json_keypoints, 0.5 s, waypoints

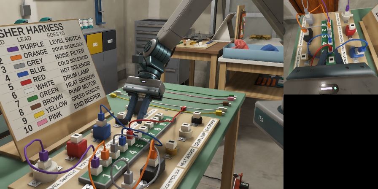R 620 68 91, 36 58 -73, 85 -53 0, 25. Base. Camera 672 871 417, -9 -95 -30, -100 9 0
{"arm": {"points": [576.8, -1.9, 179.0, 601.3, 79.4, 91.3, 639.2, 55.7, 91.4]}, "base": [0.0, 0.0, 0.000]}

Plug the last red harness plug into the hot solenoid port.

{"arm": {"points": [537.0, -51.4, 308.1, 541.6, 0.3, 197.2, 582.6, -24.1, 197.9]}}
